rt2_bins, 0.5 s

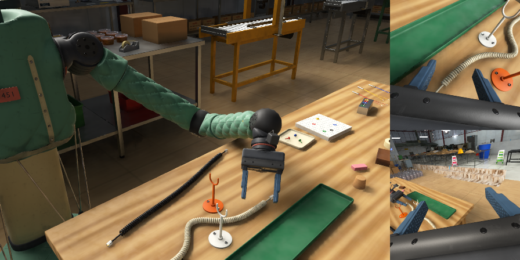R 771 -283 313, 76 64 -7, 64 -76 12, 110. L 844 335 40, 45 -62 -64, -81 -59 0, 70. Camera 1237 -243 584, -66 59 -46, 67 74 0

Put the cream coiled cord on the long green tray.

0 128 128 128 128 128 128 0 127 127 119 128 128 128 92
